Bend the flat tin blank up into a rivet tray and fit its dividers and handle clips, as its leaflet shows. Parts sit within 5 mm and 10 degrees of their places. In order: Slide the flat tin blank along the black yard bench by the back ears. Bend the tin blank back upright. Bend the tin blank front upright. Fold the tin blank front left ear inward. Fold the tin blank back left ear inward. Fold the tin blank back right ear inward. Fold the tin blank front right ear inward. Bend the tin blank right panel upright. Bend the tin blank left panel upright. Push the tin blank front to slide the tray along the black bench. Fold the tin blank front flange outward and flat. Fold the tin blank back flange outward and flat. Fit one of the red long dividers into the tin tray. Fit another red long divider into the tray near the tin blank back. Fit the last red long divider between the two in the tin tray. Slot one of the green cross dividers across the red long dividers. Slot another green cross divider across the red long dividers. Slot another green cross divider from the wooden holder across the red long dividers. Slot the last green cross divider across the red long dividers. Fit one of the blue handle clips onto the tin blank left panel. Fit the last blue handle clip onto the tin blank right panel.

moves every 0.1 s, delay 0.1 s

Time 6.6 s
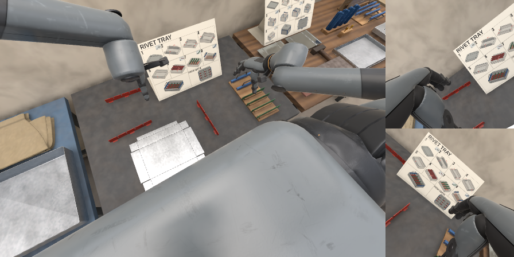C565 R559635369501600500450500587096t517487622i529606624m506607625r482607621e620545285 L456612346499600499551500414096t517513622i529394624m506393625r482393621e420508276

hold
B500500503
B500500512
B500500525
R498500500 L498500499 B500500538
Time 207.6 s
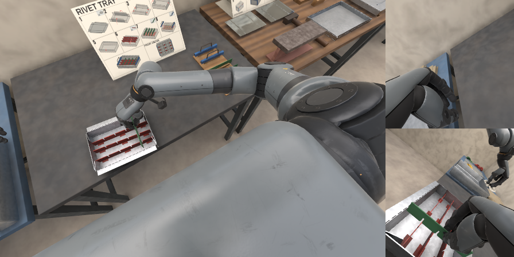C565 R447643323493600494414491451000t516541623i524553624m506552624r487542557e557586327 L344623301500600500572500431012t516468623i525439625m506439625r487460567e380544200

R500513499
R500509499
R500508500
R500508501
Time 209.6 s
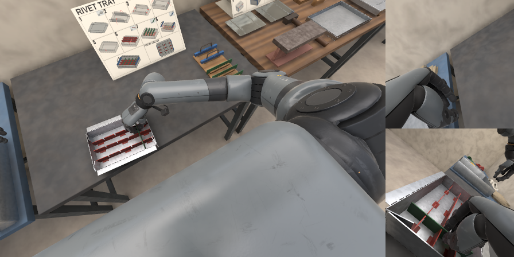C565 R447655323492600494414490450000t517540623i524554624m506553625r486543556e555589325 L344623301500600500572500431012t516468623i525439625m506439625r487460567e380544200

Rt500499500i500502500m500502500
Rt500499500i500502500m500502500
Rt500495500i501506500m500507500r500499502
R500498500t500493500i501507500m500507500r500499505
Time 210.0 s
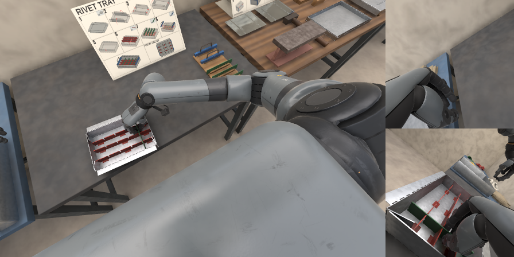C565 R447655323493600494414491450004t517537623i524558624m506557625r486543557e555589324 L344623301500600500572500431012t516468623i525439625m506439625r487460567e380544200

R500491500t500495500i500505500r500499505
R500482500r500499505
R502470501500503500500i500499500r500499505
R506463504500507500500t500497501i500502501m500503500r500499504
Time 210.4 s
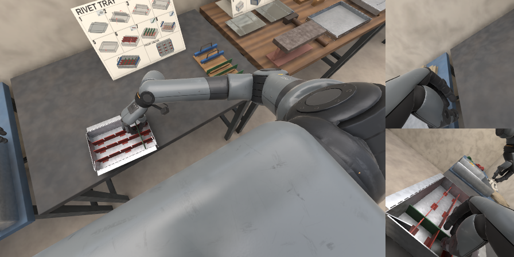C565 R447650323493600494413491451014t516532623i525563624m506562625r487541562e557587326 L344623301500600500572500431012t516468623i525439625m506439625r487460567e380544200

R518469516500511500500r500499503
R531481526500513500500t500497500i500502500
R538491532500513500500
R540497534499512500500
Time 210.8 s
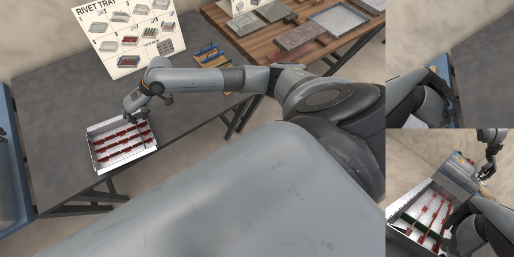C565 R456638331491600496406490466019t516529624i525564625m506565625r487540566e571582326 L344623301500600500572500431012t516468623i525439625m506439625r487460567e380544200

R541499534499514499500
R540499533500516499500
R541499532500517499500
R542499532500517499500
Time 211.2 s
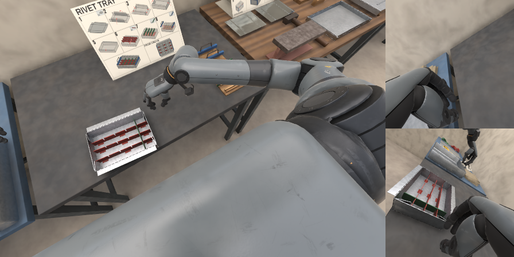C565 R474637346491600497401491488020t516528623i525564625m506565625r487540566e586576321 L344623301500600500572500431012t516468623i525439625m506439625r487460567e380544200

R542499532500517499500
R542499532500518499500
R543499530500518499500
R543499529501517499500
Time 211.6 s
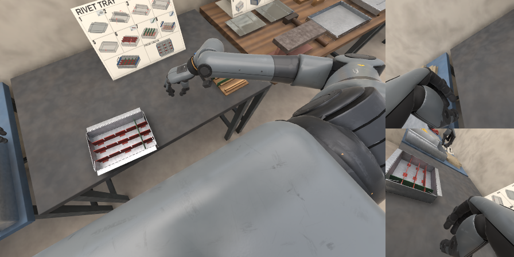C565 R492636360492600499401492514020t516528623i525564625m506565625r487540566e597568316 L344623301500600500572500431012t516468623i525439625m506439625r487460567e380544200

R544499529501518500500
R544499529500518500500
R545499528500518499500
R545498527500518499500
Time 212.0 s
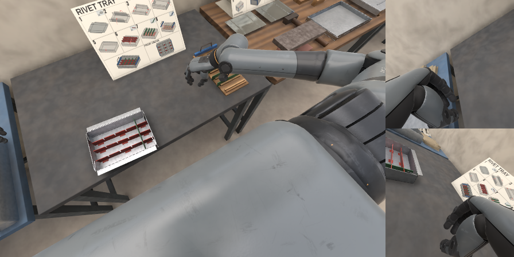C565 R512636372492600502409492540020t516528623i525564625m506565625r487540566e605560310 L344623301500600500572500431012t516468623i525439625m506439625r487460567e380544200

R545498526500518499500e512483490
R545499526500518499500e510484491
R545499524500517499500
R546499524500516499500
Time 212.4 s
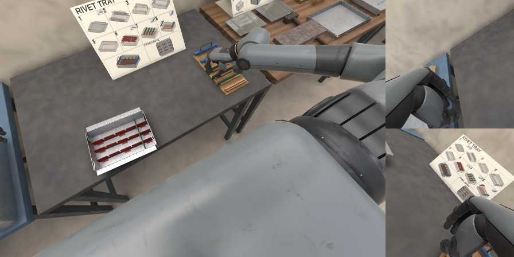C565 R532634384494600504423493563020t516528623i525564625m506565625r487540566e610552306 L344622301500600500572500431012t516468623i525439625m506439625r487460567e380544200

R543502522500515499500
R537505519501514499500
R525510512501511499500
R513514506500508500500
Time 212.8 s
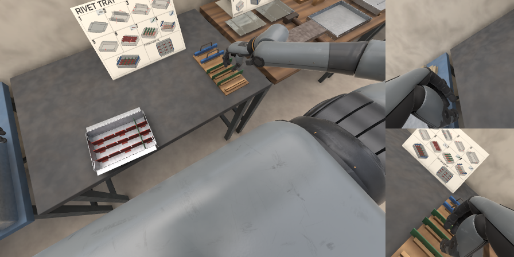C565 R549635392496600506438493578020t516528623i525564625m506565625r487540566e611553303 L344622301500600500572500431012t516468623i525439625m506439625r487460567e380544200

R505510502
hold
R500500500
hold
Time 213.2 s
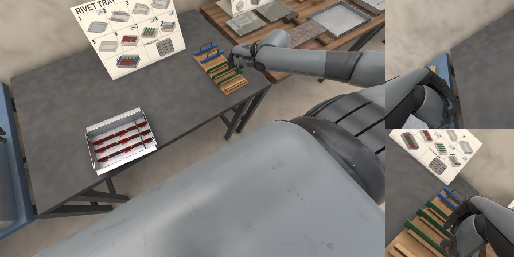C565 R551639393496600506442493581020t516528623i525564625m506565625r487540566e611556302 L344622301500600500572500431012t516468623i525439625m506439625r487460567e380544200

R500501500
R502508502500501500500
R505515503
R506521503500501500500
R505522503t500503500i500497500m500497500
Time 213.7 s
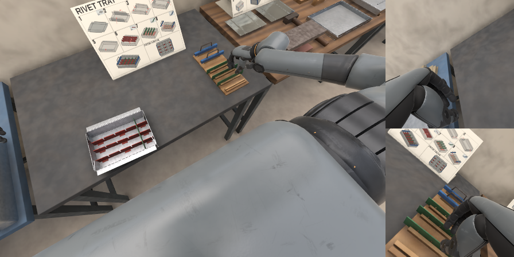C565 R553643394496600505442493582020t516528623i525564625m506565625r487540566e610560302 L344622301500600500572500431012t516468623i525439625m506439625r487460567e380544200

R503521501t500505500i500495500m500495500
R501515501i500495500m500495500
R500508500t500504500i499495500m500494500
Rt500504500i499495500m500494500
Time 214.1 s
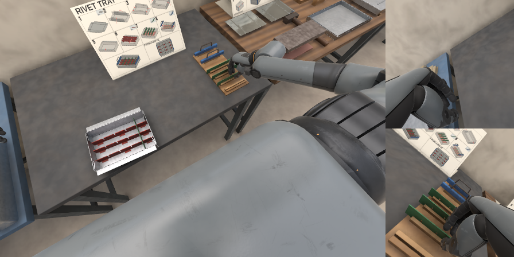C565 R554651395496600505443493582010t516533623i525560625m506560625r487540566e608565302 L344622301500600500572500431012t516468623i525439625m506439625r487460567e380544200

Rt500504500i499494500m500494500
R500500500t500504500i499494499m500494499
Rt500504500
Rt501501500i500499500m500499500
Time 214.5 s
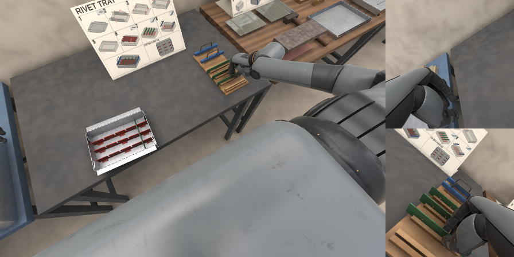C565 R554651395496600506443493582000t516537624i524553625m506552625r487540566e608565302 L344622301500600500572500431012t516468623i525439625m506439625r487460567e380544200

Rt502515494i499493497m500494496r500500499
Rt504528486i499485493m500487492r500500497
R500499500t505536480i498480490m500483489
R500491500r500500497
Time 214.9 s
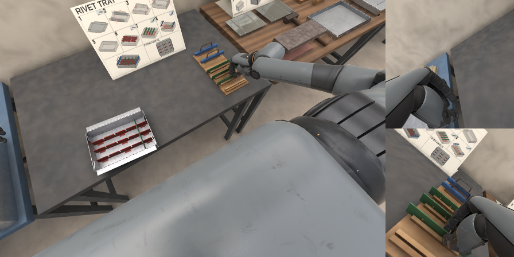C565 R554651395496600506443493582000t516540622i524552624m506552624r487540564e608565302 L344622301500600500572500431012t516468623i525439625m506439625r487460567e380544200

R500482499m500483490r500500497
R499470499500497500500t506533482r500500497
R495463497500493500500r500500497
R481468491500490500500
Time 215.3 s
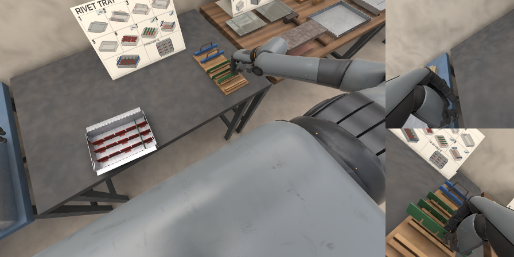C565 R553642394496600506440493580000t516540622i524552624m506551624r487540561e611554304 L344622301500600500572500431012t516468623i525439625m506439625r487460567e380544200

R466479485500488500500r500501497
R457490481500488500500
R453498478500488500500
R452501477500487500500r500501499
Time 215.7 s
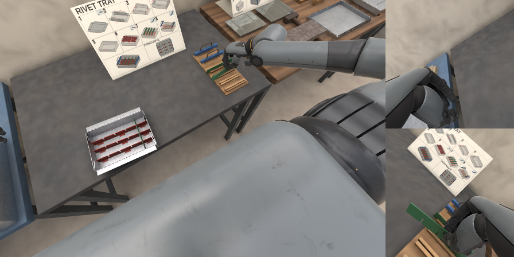C565 R538634388495600505428493569000t516540622i524552624m506551624r487541557e610553306 L344622301500600500572500431012t516468623i525439625m506439625r487460567e380544200

R453502477500485500500
R453502476500484500500
R454502475500484500500
R454502474500484501500
